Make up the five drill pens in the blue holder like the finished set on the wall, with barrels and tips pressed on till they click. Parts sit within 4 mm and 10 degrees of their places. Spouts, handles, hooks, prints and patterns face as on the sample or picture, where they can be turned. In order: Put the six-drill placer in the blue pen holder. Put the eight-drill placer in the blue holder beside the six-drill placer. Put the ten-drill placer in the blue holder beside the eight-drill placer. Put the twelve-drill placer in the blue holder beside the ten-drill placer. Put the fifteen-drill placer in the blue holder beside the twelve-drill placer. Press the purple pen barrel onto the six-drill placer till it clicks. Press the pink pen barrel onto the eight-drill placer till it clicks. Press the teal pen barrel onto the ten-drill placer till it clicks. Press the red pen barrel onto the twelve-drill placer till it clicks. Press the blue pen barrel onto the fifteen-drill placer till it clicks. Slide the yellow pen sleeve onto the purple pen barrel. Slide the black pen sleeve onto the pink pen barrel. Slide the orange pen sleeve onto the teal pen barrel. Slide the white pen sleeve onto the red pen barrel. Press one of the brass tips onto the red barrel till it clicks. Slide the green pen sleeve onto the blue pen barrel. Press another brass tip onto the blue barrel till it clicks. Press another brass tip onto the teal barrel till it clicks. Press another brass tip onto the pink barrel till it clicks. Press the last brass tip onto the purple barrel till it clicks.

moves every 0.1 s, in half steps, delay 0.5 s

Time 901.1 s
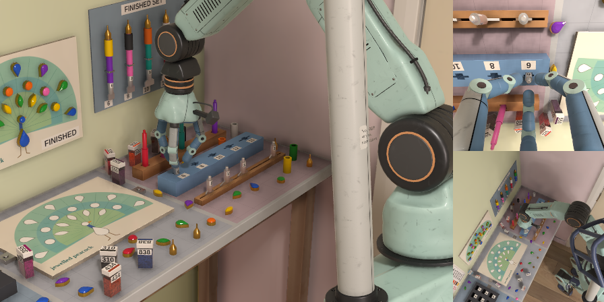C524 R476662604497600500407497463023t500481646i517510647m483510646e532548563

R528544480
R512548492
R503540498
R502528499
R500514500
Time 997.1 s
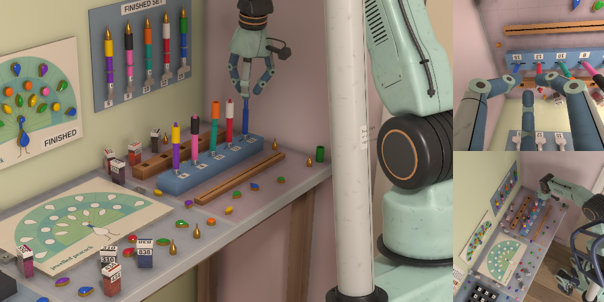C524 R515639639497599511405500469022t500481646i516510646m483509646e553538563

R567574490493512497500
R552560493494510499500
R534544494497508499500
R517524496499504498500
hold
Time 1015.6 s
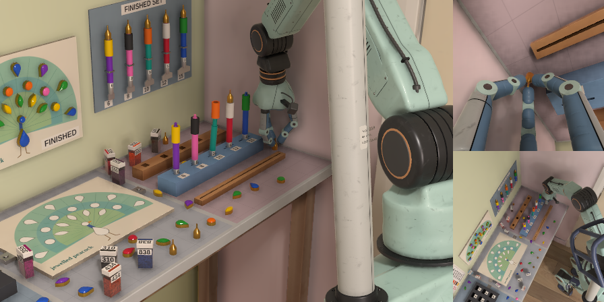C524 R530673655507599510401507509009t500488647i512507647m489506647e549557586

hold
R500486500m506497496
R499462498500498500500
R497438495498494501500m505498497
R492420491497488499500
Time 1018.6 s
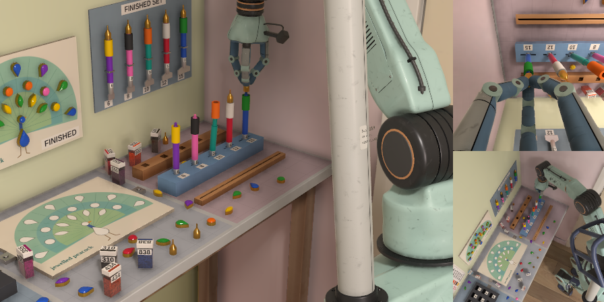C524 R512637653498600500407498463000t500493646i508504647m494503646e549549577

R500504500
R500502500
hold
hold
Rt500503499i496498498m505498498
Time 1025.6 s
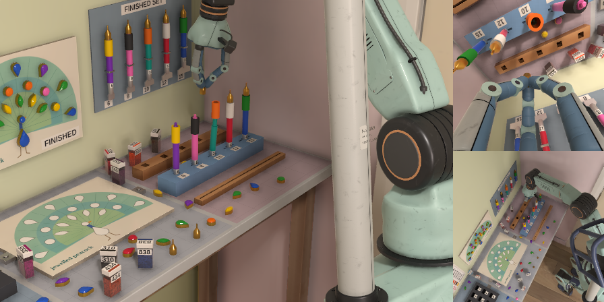C524 R488634644487599504401487498000t500492646i506503646m493503646e543548572

R498512489497492499500
hold
hold
R500500500500500500500
hold
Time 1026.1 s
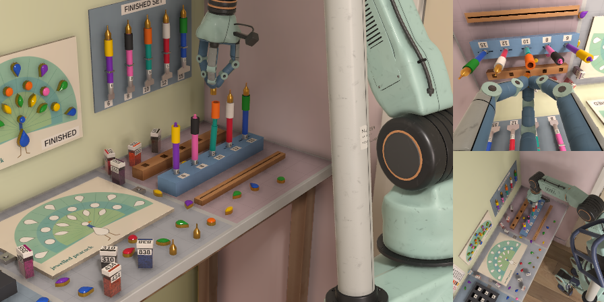C524 R494631630491600498406491467000t500492646i506503646m493503646e547541564

R499504498502500499500
R498508497503500498500
R495510496503500498500
R496510498502500496500
R499512498
R500516500
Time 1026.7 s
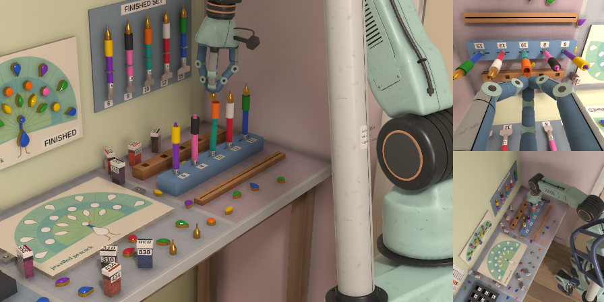C524 R493632629491600496408491463000t500492646i506503646m493503646e547541564

R500518500
R501520502
R504526502
R504534502500500500500
R503528501
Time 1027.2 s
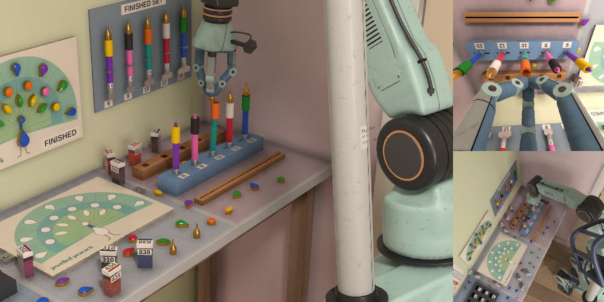C524 R493634628494600499407494463000t500493646i506503646m493504646e546541564

R503516501
R503508501
R501502502
R500502500
hold
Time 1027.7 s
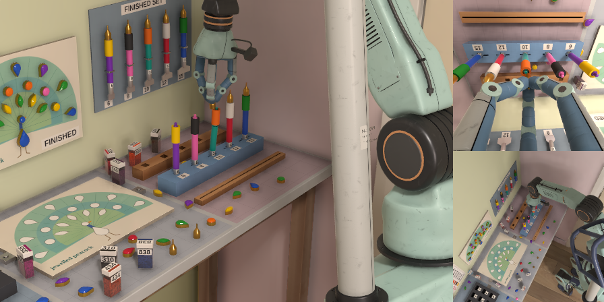C524 R493639628494600499407494463000t500493646i506504646m493504646e545542565

hold
hold
R500506500
R500512500
R502518499
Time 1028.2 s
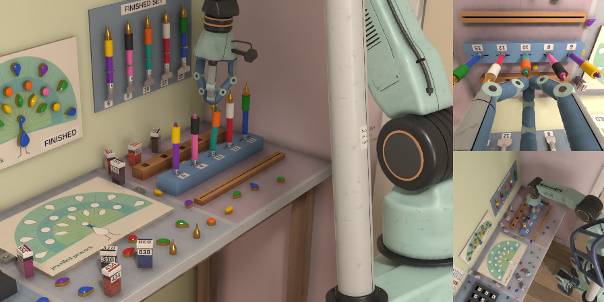C524 R493639629494600499407494463000t500493646i506504646m492505647e545542565

R503524501
R501526502
R500522500
R502510499
R502498499
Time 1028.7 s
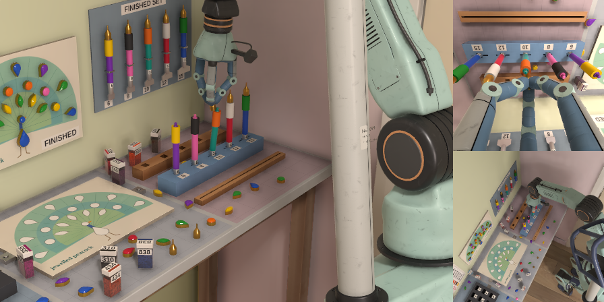C524 R493639628493600499407494463000t500494645i506504646m492505647e545542565

R502496499
hold
hold
hold
R500508500
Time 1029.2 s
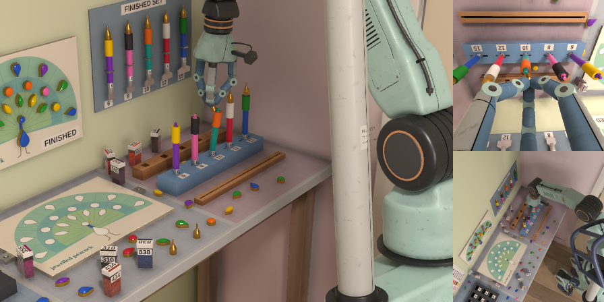C524 R493640628494600499407494463001t500494645i507506647m491506647e545542565

R500514500
R500524500
R501532502
R500530500
R498520501
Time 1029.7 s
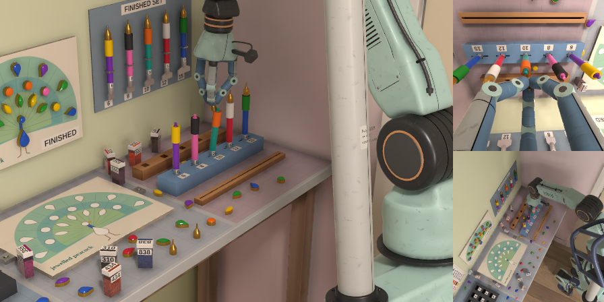C524 R493639628494600499407494463000t500493646i507504647m492504647e545542565

R500490500t500499501i494494496
R502476499t500499501
R500478500
hold
hold
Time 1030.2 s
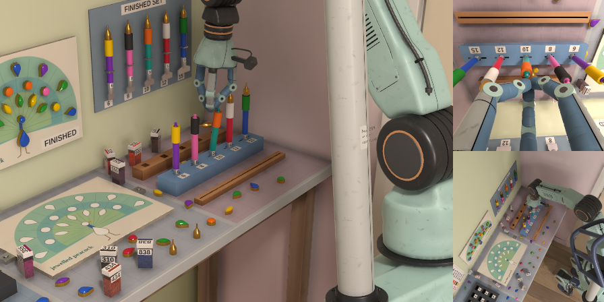C524 R493643629494600499407494463000t500497644i506506647m492505647e545543566

hold
Rt500499500i495496497m506497497
R500502500
R500512500
R500522500t500501500m506498497
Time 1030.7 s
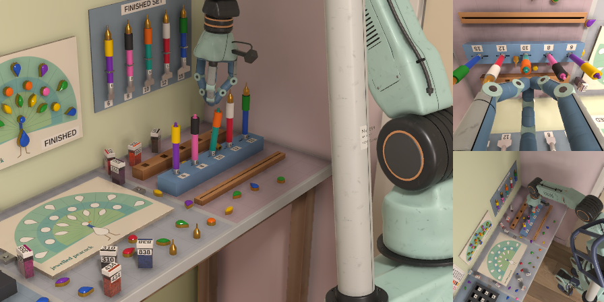C524 R493639628494600499407494463000t500495645i506505647m492504647e545542565

R500528500t500501500
R500526500
R500522500t500500501i494495497m507497497
R500512500m507496496
R500490500
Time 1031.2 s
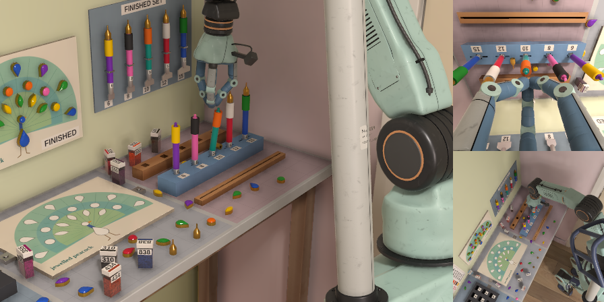C524 R493641628494600499407494463000t500493645i506505647m492503647e545542566

R500474500
R500476500i494494496m507496496
hold
hold
Rt500502499
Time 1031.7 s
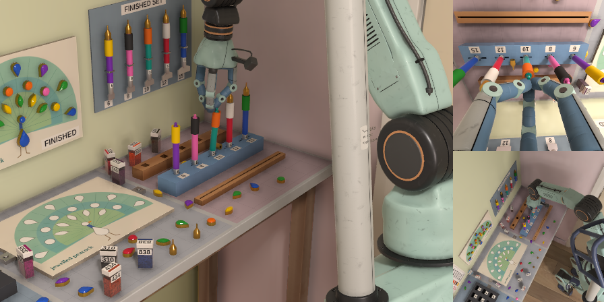C524 R493643628494600499407494463000t500496644i506506647m492505647e545543566

hold
hold
Rt500501500i495496497m506498497
hold
Rt500500499
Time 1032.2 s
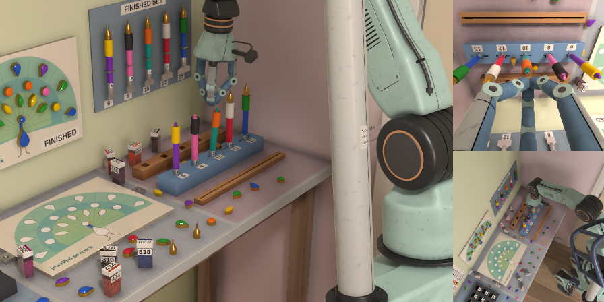C524 R493639628494600499407494463000t500494645i506505647m492504647e545542565

R496498505500496500500t500498500i498498498m503499498
R490494514501492497500t500488502i508504500m494505500
R482490524500486496500t500477502i519510500m483511500
R476490530498478494500t500477501i522512500m480512500
R474494533499472491500
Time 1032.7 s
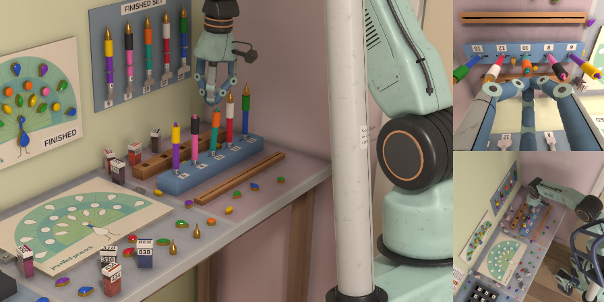C524 R493639628494600499407494463000t500494645i506505647m492504647e545542565

R477498534498468489500
R480504532497468492500
R482512528497470492500
R487520525497470492500
R493526519496470493500
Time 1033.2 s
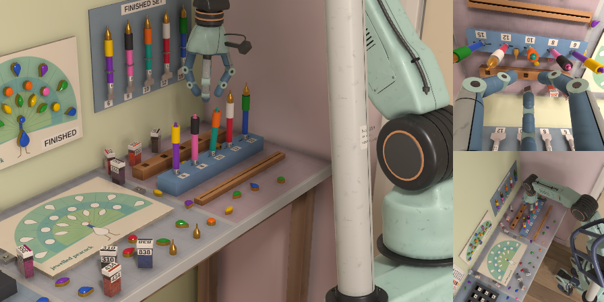C524 R489637634498600497413497450039t500471647i523514647m477513647e542546569

R499530513495470492500
R503532508495470492500
R503532505495470492500
R504532502493470493500
R506532498493470493500
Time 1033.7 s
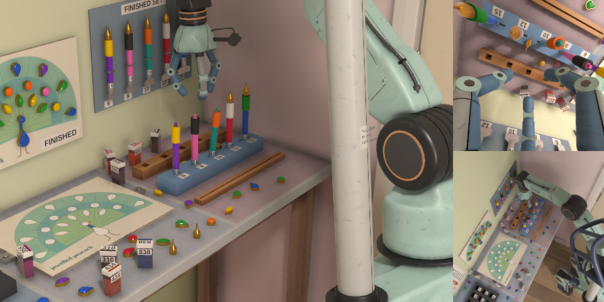C524 R485640642508600495432502427050t500467647i529517647m472516647e534558578

R508532497493470493500
R509536496491470494500
R509536496491470494500
R510540494491470494500
R512540492491472494500
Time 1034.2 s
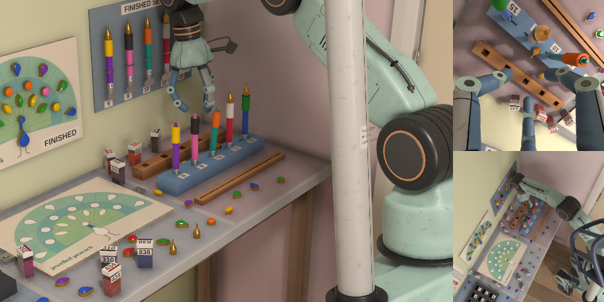C524 R486649643517598492456501410050t500467647i529517647m472516647e529567582

R510536494491478494500
R507528493493486497500
R504518495497492499500
R503508498499496498500
hold
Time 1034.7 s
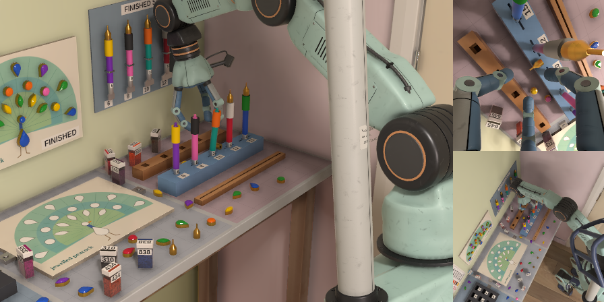C524 R489659642526596490483495402050t500467647i529517647m472516647e526572584

hold
hold
R500504500
R500508500
R500512500
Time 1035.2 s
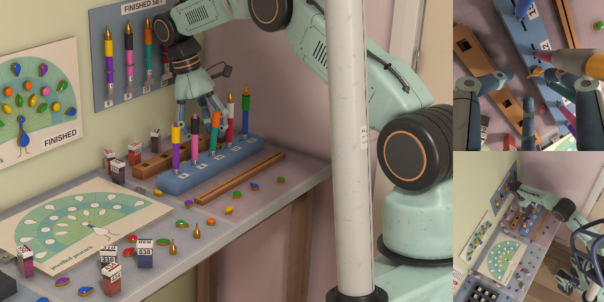C524 R490665641529595489493491401050t500467647i529517647m472516647e525575585

R500512500
R498512501
R498510501
R500510500
hold
R500502500
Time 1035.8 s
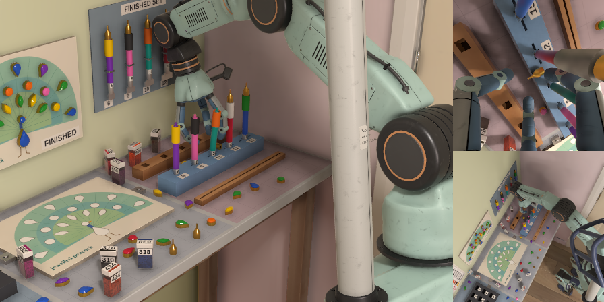C524 R490666641529595489493491401050t500467647i529517647m472516647e525576585

hold
hold
Ri499499500
R502500499
R503502498
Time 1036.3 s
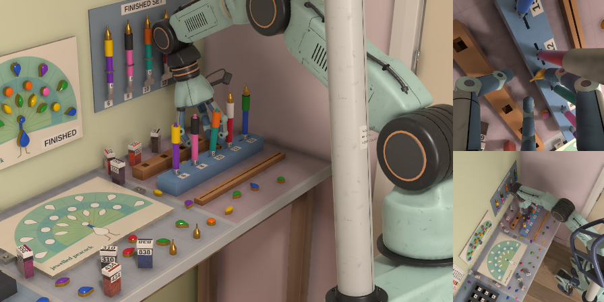C524 R490669641529595489493491401050t500467647i529517647m472516647e524577585

R505502497
R505502497
R505504497
R505504497
R505504497
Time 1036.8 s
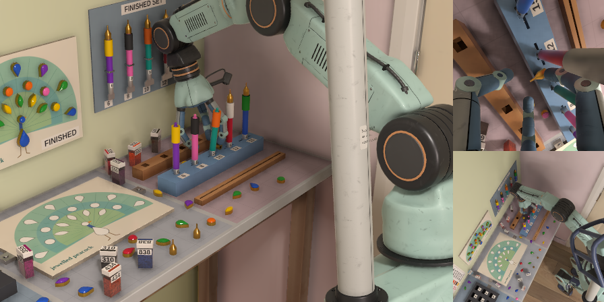C524 R490669641529595489493491401050t500467647i529517647m472516647e524577585

R505506497i500501500
R503508498
R502510499i499500500
R502508499
hold
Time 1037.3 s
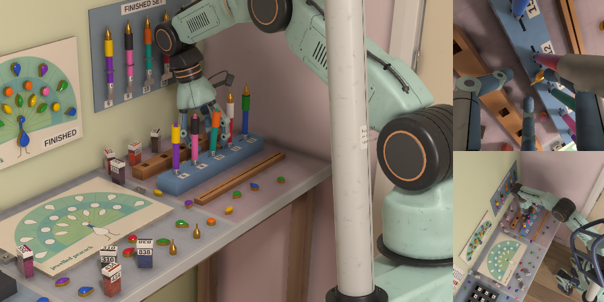C524 R492669640530595489493491401050t500467647i529516647m472516647e525576585

Ri496498500
hold
Ri499499500
hold
hold
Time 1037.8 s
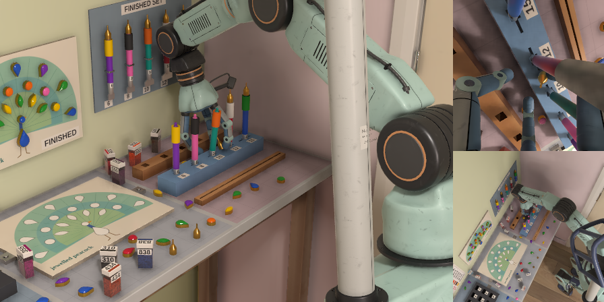C524 R493671639530595489493491401052t500467647i531518647m472516647e525575585

hold
hold
R503494498t500511500i490494500m509495500
R508490495500496500500t500512500i489494500m510494500
R510486494498492501500t500506500i495497500m505497500
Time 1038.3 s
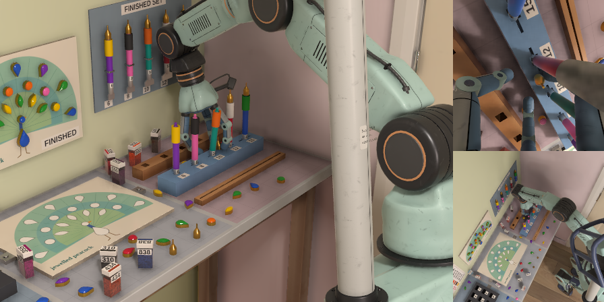C524 R493671639529595489493491401049t500467647i528516647m472516647e525575585

R508482495497486502500t500505498i494496497m506497498
R508482495497482502500t500508497i490494496m511495496
R508482495497480502500t500511496i487492494m517494494
R508488495497482502500m512495495
R505492497498486501500t500505498i493496497m507496497
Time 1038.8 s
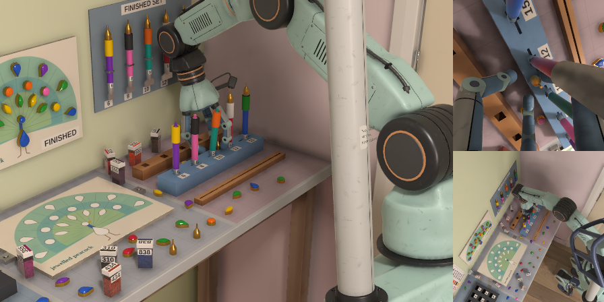C524 R494670638530595490494491401035t500475647i522513647m477513647e526574584

R503496498t500493504i509505505m492505505
R502498499500498500500t500492504
R502500499500498500500
hold
hold
